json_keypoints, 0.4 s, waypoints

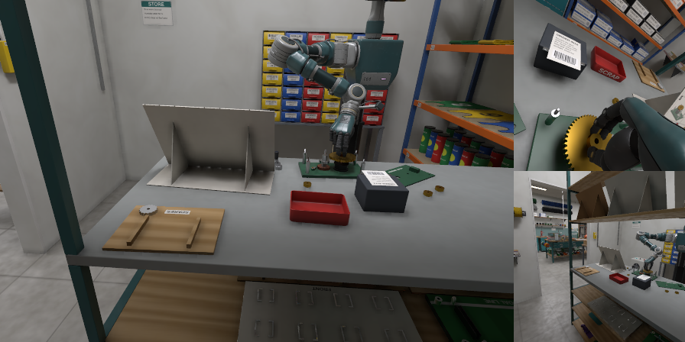R 470 -217 83, 0 0 -100, 84 -54 1, 16, tips 15 30 124, 24 60 125, 5 61 125, -10 42 56, -22 42 51. Base. Camera 1528 -601 455, -92 5 -39, 5 100 2
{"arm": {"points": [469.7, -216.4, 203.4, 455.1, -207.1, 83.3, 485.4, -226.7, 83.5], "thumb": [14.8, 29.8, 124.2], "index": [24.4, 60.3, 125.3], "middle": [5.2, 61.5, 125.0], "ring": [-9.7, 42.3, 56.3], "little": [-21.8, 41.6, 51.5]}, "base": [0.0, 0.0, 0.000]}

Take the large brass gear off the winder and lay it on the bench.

{"arm": {"points": [482.6, -222.2, 248.8, 474.3, -216.8, 128.7, 492.1, -228.4, 128.8], "thumb": [16.7, 51.0, 116.5], "index": [22.0, 49.3, 121.5], "middle": [6.0, 51.8, 120.7], "ring": [-9.8, 42.5, 56.0], "little": [-21.4, 41.6, 51.5]}, "base": [0.0, 0.1, 0.000]}
